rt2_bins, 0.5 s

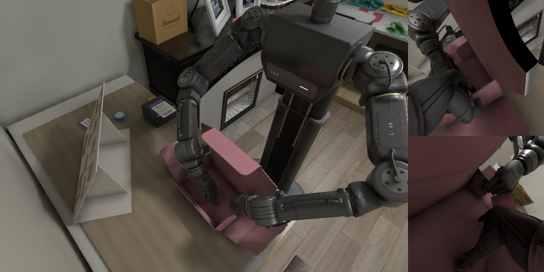R 490 -3 20, 0 0 -100, 4 100 0, 60, tips 13 -11 103, 10 87 104, 5 36 62, -8 34 55, -18 33 50. L 447 123 50, -21 6 -98, 0 100 6, 0, tips 15 -29 90, 17 -41 89, 5 -38 52, -9 -36 47, -18 -35 43. Base. Camera 824 305 824, -48 -48 -73, -73 69 2

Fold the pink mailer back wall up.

0 128 128 150 128 128 128 77 128 128 128 128 128 128 128 128 128 128 128 128 128 128 128 128 128 128 128 128 128 253 128 128 128 128 128 128 128 128 128 128 128 128 128 128 128 128 128 128
